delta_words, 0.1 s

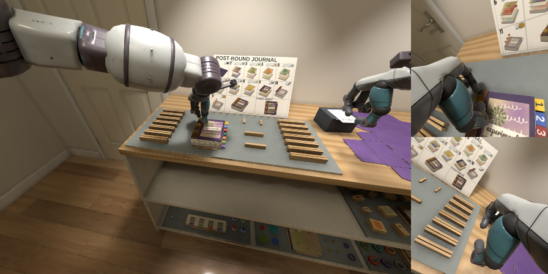R 449 240 400, 0 100 0, 19 0 98, 16, tips 24 33 133, 26 84 136, 9 54 93. L -25 355 591, 1 100 1, 44 0 -90, 13, tips 25 -34 134, 27 -79 135, 9 -55 80. Base. Camera 413, 0 61 79, 100 0 0

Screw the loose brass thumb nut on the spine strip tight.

R right 1 tipaway 0 open 1t500500500i500500500m500500500 L right 3 up 1 near 2 ccw 28 tipleft 1 open 1t499499499i499497500m500500508 B500500500
